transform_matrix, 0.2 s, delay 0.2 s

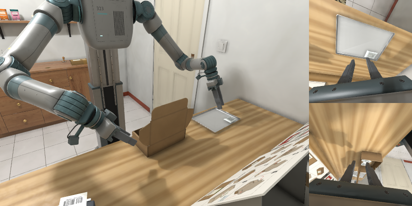R 627 -159 153, -4 67 -74, -100 -6 0, 40. L 588 451 118, 39 18 -90, -43 90 -1, 44. Base. Camera 1107 -373 567, -74 50 -45, 55 83 2
right matrix: 0.042 -0.998 -0.042 0.627 -0.744 -0.059 0.666 -0.159 -0.667 0.003 -0.745 0.153; gripper: 0.040
left matrix: -0.812 -0.433 0.392 0.588 -0.394 0.901 0.179 0.451 -0.431 -0.009 -0.902 0.118; gripper: 0.044
base: 0.000 0.000 0.000

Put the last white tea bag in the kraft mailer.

right matrix: 0.041 -0.998 -0.042 0.626 -0.743 -0.059 0.666 -0.159 -0.668 0.004 -0.744 0.153
left matrix: -0.795 -0.467 0.387 0.589 -0.424 0.884 0.196 0.517 -0.434 -0.008 -0.901 0.086; gripper: 0.045
